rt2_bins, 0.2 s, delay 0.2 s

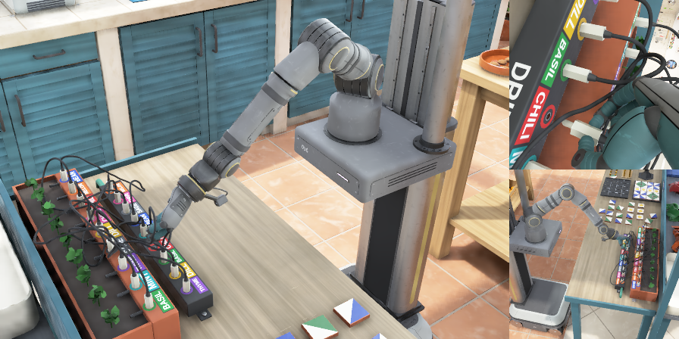R 657 67 79, 60 -50 -63, 64 76 0, 4, tips 15 26 91, 16 46 91, 5 38 52. Base. Camera 954 982 841, -44 -72 -54, -85 52 0

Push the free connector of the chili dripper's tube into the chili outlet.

0 128 128 128 128 128 128 255 127 129 128 128 128 128 128 128 128 128 128 128
